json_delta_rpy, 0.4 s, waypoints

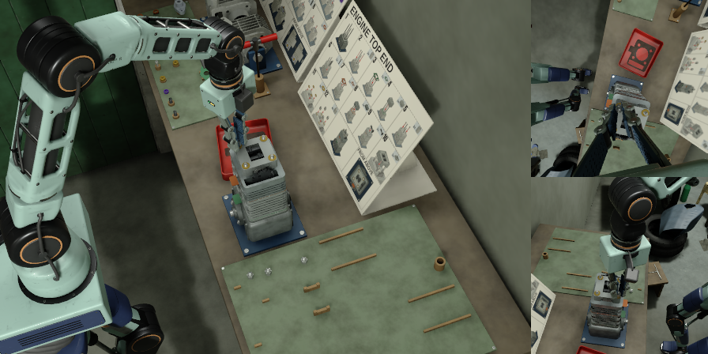R 441 171 254, 1 0 -100, 87 50 0, 12. Base. Camera 258 -830 1469, 14 58 -80, 95 -31 -7

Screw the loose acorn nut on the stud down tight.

{"arm": {"position": {"x": -0.2, "y": 1.0, "z": -0.1}, "rotation": {"roll": 0.6, "pitch": 0.3, "yaw": -56.3}, "grip": 0.00}}
